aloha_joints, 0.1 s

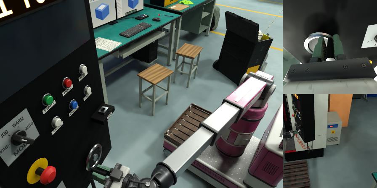R joints -84 96 222 261 -88 -67 84, 223 1068 1017, 96 29 0, -29 96 0, 20. Camera -130 1266 1693, 48 -60 -64, -78 -63 0
[-1.464, 1.668, 0.222, 0.261, -1.533, -1.172, 1.468, 0.21]

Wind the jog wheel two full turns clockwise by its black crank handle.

[-1.466, 1.698, 0.228, 0.267, -1.521, -1.176, 1.433, 0.18]
